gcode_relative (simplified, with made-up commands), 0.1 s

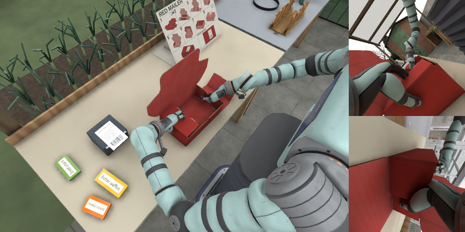R 445 -121 36, 77 -2 -64, 4 100 1, 0, tips 13 33 104, 18 42 105, 4 43 104. L 429 100 80, -2 -50 -87, 4 86 -50, 60, tips 13 -3 105, 18 -75 105, 4 -76 105. Base. Camera 166 457 829, 33 -42 -84, -76 -65 3

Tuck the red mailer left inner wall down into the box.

T1 G91 G1 X0.0 Y0.0 Z0.0 A0.0 B0.0 C0.0 S0.2
T2 G91 G1 X-0.1 Y-0.3 Z-1.9 A2.7 B0.1 C0.0 S41.5
T2 M100 (thumb) 0.0 -1.3 0.1
T2 M100 (index) 0.0 1.2 0.0
T2 M100 (middle) 0.0 1.5 0.0
